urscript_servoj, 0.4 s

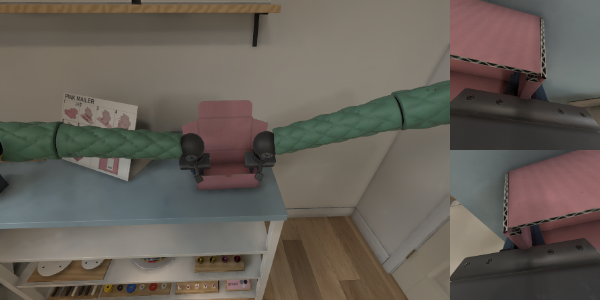R joints 106 39 -125 114 61 -55 85, 773 -150 18, 45 3 -89, -3 100 2, 21. L joints 90 38 -105 113 57 -71 85, 768 88 18, 45 0 -89, -1 100 -1, 21. Torso joints 609. Base. Head -2 35. Camera 141 -3 566, 82 -3 -58, -3 -100 0
servoj([1.8424, 0.6878, -2.1810, 1.9929, 1.0655, -0.9673, 1.4885]) # right
rq_move(207) # right
servoj([1.5754, 0.6655, -1.8391, 1.9736, 0.9905, -1.2373, 1.4765]) # left
rq_move(205) # left
set_torso([0.609])
set_base([0.000, 0.000, 0.0000])
set_head([-0.0333, 0.6114])

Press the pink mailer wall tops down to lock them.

servoj([1.8574, 0.6860, -2.1768, 2.0272, 0.9872, -1.0081, 1.5550]) # right
rq_move(199) # right
servoj([1.5978, 0.6598, -1.8497, 2.0056, 0.9261, -1.2645, 1.5316]) # left
rq_move(194) # left
set_torso([0.607])
set_base([0.000, 0.000, 0.0002])
